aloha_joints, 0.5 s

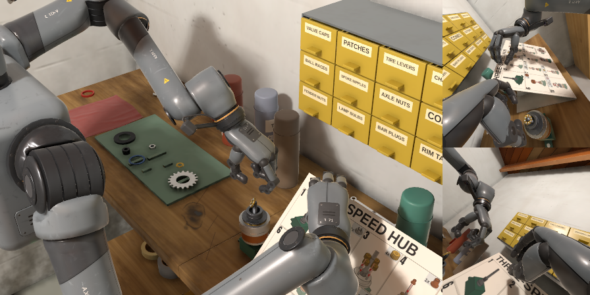R joints -10 22 41 120 109 -71 -56, 472 -359 1131, 62 55 -56, 40 39 83, 12, tips 17 32 124, 25 61 124, 6 61 124, -14 61 121. L joints 101 31 -97 110 68 -34 46, 451 -195 1077, 1 -1 -100, -36 93 -1, 19, tips 17 -22 107, 26 -71 109, 6 -44 75, -13 -40 67. Torso joints 754. Base. Camera -139 -918 1780, 48 68 -54, 80 -60 -5
[1.770, 0.542, -1.695, 1.919, 1.188, -0.600, 0.810, 0.19, 0.017, -0.022, 0.107, 0.026, -0.071, 0.109, 0.006, -0.044, 0.075, -0.013, -0.040, 0.067, -0.183, 0.382, 0.710, 2.098, 1.904, -1.242, -0.986, 0.13, 0.017, 0.032, 0.124, 0.025, 0.061, 0.124, 0.006, 0.061, 0.124, -0.014, 0.061, 0.121, 0.754, 0.000, 0.000, 0.000]

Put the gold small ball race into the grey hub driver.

[1.740, 0.514, -1.612, 1.793, 1.708, -0.577, 0.024, 0.20, 0.017, -0.022, 0.107, 0.026, -0.071, 0.109, 0.006, -0.044, 0.074, -0.013, -0.040, 0.066, -0.182, 0.383, 0.710, 2.098, 1.904, -1.241, -0.983, 0.13, 0.017, 0.032, 0.123, 0.025, 0.061, 0.125, 0.006, 0.061, 0.125, -0.014, 0.061, 0.121, 0.753, 0.000, 0.000, 0.000]
